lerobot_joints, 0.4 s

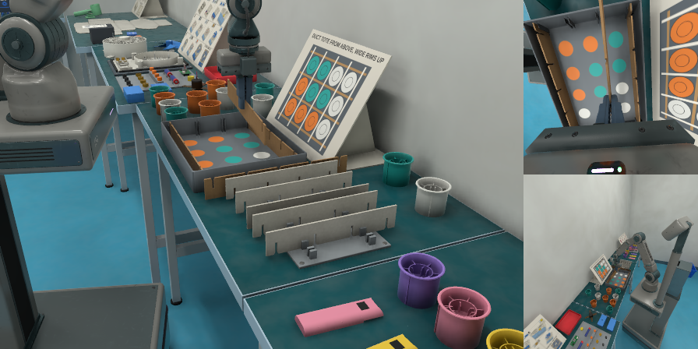R joints 11 26 11 118 -3 37 -100, 496 -4 891, -1 5 -100, 98 20 0, 2. Torso joints 493. Base. Camera 423 -1113 1236, 9 90 -43, 99 -10 -1
{"j1.pos": 11.0, "j2.pos": 25.8, "j3.pos": 10.7, "j4.pos": 117.6, "j5.pos": -2.6, "j6.pos": 37.5, "j7.pos": -100.5, "grip.pos": 2, "t1.pos": 493.4, "forward.pos": 0.0, "left.pos": 0.0, "turn_left.pos": 0.0}

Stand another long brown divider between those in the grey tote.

{"j1.pos": 9.5, "j2.pos": 28.4, "j3.pos": 11.3, "j4.pos": 119.5, "j5.pos": -4.3, "j6.pos": 33.1, "j7.pos": -101.2, "grip.pos": 0, "t1.pos": 493.4, "forward.pos": 0.0, "left.pos": 0.0, "turn_left.pos": 0.0}
